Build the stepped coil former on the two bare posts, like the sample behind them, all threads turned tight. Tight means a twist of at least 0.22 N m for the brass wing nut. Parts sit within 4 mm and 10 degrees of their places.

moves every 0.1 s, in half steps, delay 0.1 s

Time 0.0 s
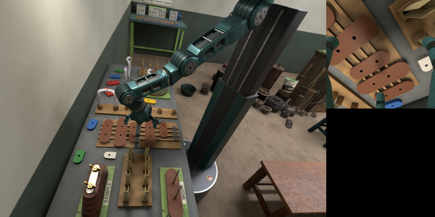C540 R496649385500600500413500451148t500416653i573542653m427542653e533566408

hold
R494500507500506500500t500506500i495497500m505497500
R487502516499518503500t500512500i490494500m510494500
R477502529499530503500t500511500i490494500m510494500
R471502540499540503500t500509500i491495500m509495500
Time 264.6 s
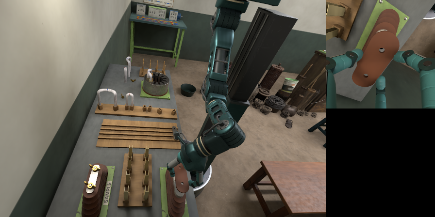C540 R543635327500600500600500507057t500458653i529517653m470517653e569586393

hold
R498500501
hold
hold
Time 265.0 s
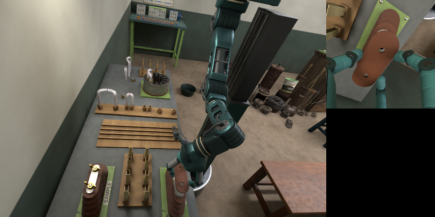C540 R543635327500600500600500507057t500458653i529517653m470517653e569586393

hold
R499504498501500502500
R502508499503500501500
R502510499
R500512500
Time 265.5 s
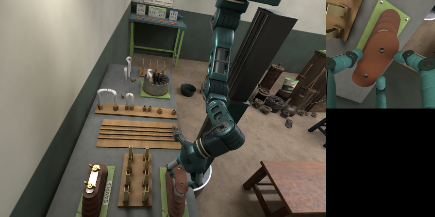C540 R543637327499600501600500507057t500458653i529517653m470517653e569585392

R500510500
R501508502
hold
hold
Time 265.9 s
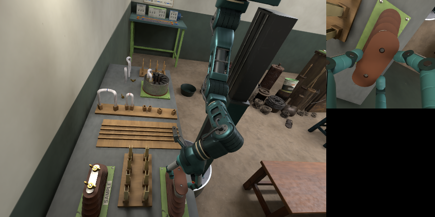C540 R543639327500600501600500507057t500458653i529517653m470517653e569585393

hold
hold
R498510501
R498520501
R500522500
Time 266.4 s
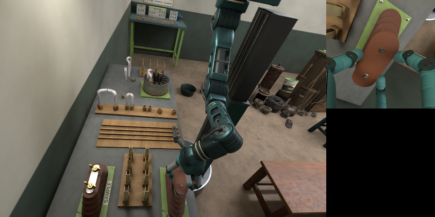C540 R543641327500600501600500507056t500458653i529517653m470517653e569585393

R500518500
R500512500
R501510502
hold
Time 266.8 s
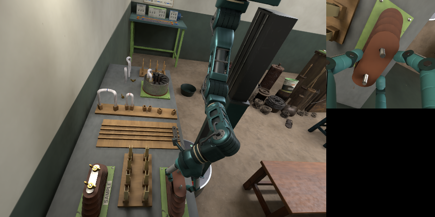C540 R543644327499600501600500507056t500458653i529517653m471517652e569585393

hold
hold
hold
Rt500492500i504502500m496502500
Rt500491500
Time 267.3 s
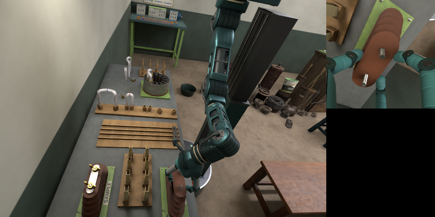C540 R543644327500600501600500507057t500457653i529517653m470517653e569585393

Rt500490501
Rt500494500i503502500m496502500
Rt500499499i501501499m498501500
Rt500502499
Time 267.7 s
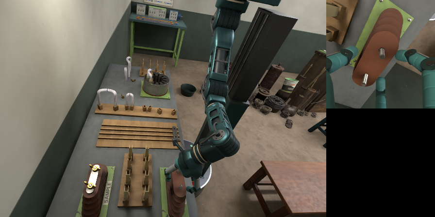C540 R543644327499600501600500507071t500447654i533519653m466520653e569585393

R500500500
Rt500502500
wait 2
R500472500
R500448506
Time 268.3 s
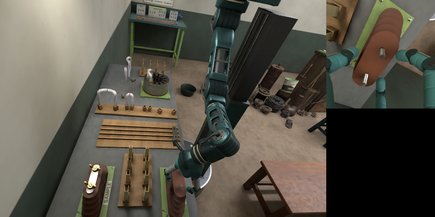C540 R543642327499600501600500507069t500450653i533519652m465520653e569585393

R503452540
R503472578
R505492605
R506510618
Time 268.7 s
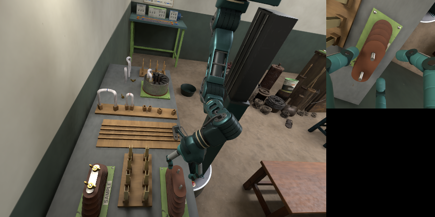C540 R544635340499600500600501507069t500450653i533519652m465520653e570597404

R505524623502498499500
R505530623
R507530620
R506530618500500500500
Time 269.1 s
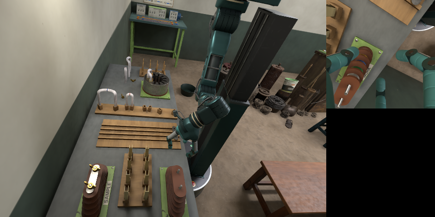C540 R545640366500600500600500508069t500450653i533519652m465520653e572610426

R506530618
R506532618
R505536616
R505540612502498499500
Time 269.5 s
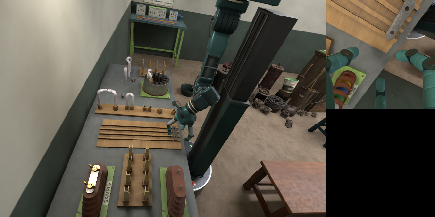C540 R546647391500600500600500508069t500450653i533519652m465520653e576616452

R505540588
R504538559
R502524527
R501510508
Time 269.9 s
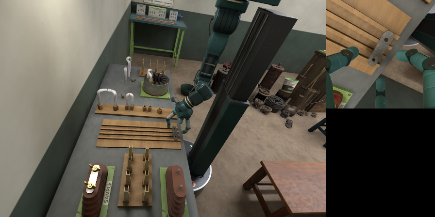C540 R546654405500600500600500509069t500450653i533519652m465520653e580616468

hold
hold
Rt500506500i496498500m504498500
Rt500507500
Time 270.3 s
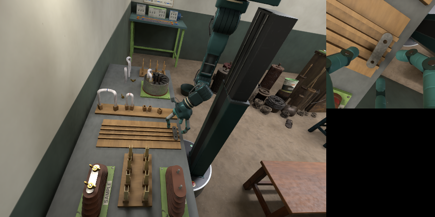C540 R546655405500600500600500509067t500451653i533519652m466520653e580616468

Rt500507500i496498500m504498500
Rt500506500m504498500
Rt500506500
Rt500506500
